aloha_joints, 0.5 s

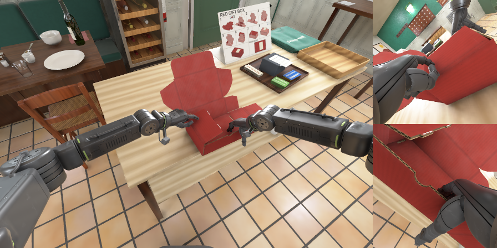R joints 71 46 -102 81 74 -32 15, 566 -216 805, -12 -1 -99, 87 48 -11, 81, tips 13 -10 103, 18 88 105, 5 82 107, -11 90 102, -23 87 86. L joints 52 30 -74 84 61 -22 -4, 579 0 860, 24 -31 -92, -56 74 -39, 0, tips 28 -65 80, 23 -95 101, 4 -34 54, -9 -32 50, -18 -32 46. Torso joints 752. Base. Head 0 50. Camera 130 0 1417, 64 0 -77, 0 -100 0
[0.901, 0.527, -1.296, 1.460, 1.073, -0.380, -0.076, 0.00, 0.028, -0.065, 0.080, 0.023, -0.095, 0.101, 0.004, -0.034, 0.054, -0.009, -0.032, 0.050, -0.018, -0.032, 0.046, 1.235, 0.802, -1.777, 1.414, 1.293, -0.564, 0.256, 1.00, 0.013, -0.010, 0.103, 0.018, 0.088, 0.105, 0.005, 0.082, 0.107, -0.011, 0.090, 0.102, -0.023, 0.087, 0.086, 0.752, 0.000, 0.000, 0.000, -0.001, 0.878]

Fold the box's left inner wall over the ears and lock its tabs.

[0.897, 0.522, -1.293, 1.460, 1.052, -0.396, -0.059, 0.00, 0.028, -0.065, 0.080, 0.023, -0.091, 0.103, 0.004, -0.034, 0.054, -0.009, -0.032, 0.050, -0.018, -0.031, 0.046, 1.008, 0.922, -1.505, 1.668, 0.439, -0.472, 0.863, 1.00, 0.013, -0.010, 0.104, 0.018, 0.089, 0.105, 0.003, 0.089, 0.106, -0.011, 0.090, 0.102, -0.023, 0.088, 0.086, 0.752, 0.000, 0.000, 0.001, -0.001, 0.878]
